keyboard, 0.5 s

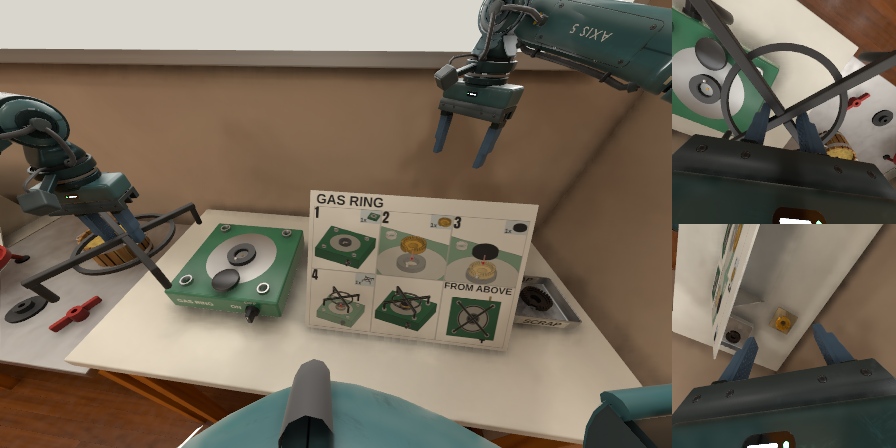R 244 179 435, 0 100 1, -58 -1 82, 78. L -404 293 312, 1 100 1, -99 1 -15, 36. Base. Head -5 40. Camera 499, 0 64 77, 100 0 0

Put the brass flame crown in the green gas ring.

L> x36 B -17 -83 6.5
